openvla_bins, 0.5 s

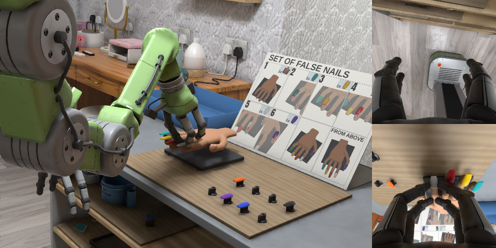R 9 34 1243, 27 81 53, -64 -26 72, 10, tips 19 -13 147, 18 14 147, -18 9 145, -18 -9 145. L -306 184 1245, -7 96 29, 72 25 -65, 126, tips 18 74 147, 18 -74 147, -18 -74 147, -18 74 147. Base. Camera 1246, 7 -95 -29

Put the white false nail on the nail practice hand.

129 127 127 143 125 140 26 128 124 129 128 134 129 128 130 128 128 126 128 128 128 128 128 128 128 255 128 128 128 128 128 128 128 128 128 128 128 128 128 128 128
